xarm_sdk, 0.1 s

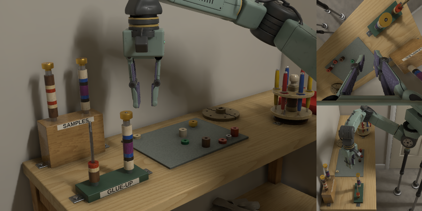R 688 41 152, 1 1 -100, 91 42 1, 26. Camera 314 702 374, 44 -85 -30, -89 -45 -2
arm.set_servo_cartesian([687.9, 41.2, 152.4, 179.5, -0.2, 115.1])
arm.set_gripper_position(181)

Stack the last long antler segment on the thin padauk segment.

arm.set_servo_cartesian([679.6, -5.5, 130.9, 179.8, -0.1, 115.1])
